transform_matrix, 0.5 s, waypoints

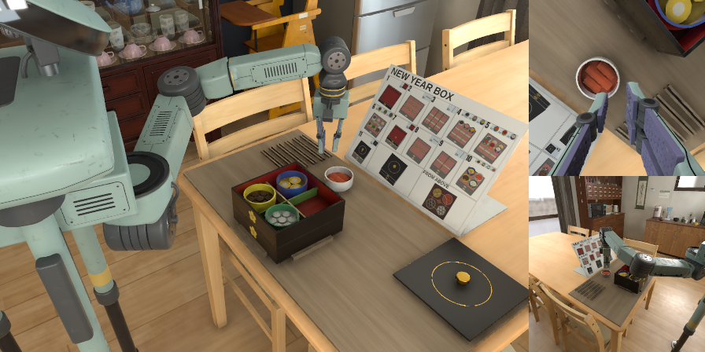R 726 247 851, 0 0 -100, -84 54 0, 21. Base. Camera 241 -670 1523, 25 76 -60, 94 -34 -3
matrix: -0.536 -0.844 -0.001 0.726 -0.844 0.536 0.002 0.247 -0.001 0.002 -1.000 0.851; gripper: 0.021
base: 0.000 0.000 0.000

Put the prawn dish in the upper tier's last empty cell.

matrix: -0.536 -0.845 -0.001 0.723 -0.845 0.536 0.002 0.249 -0.001 0.002 -1.000 0.763
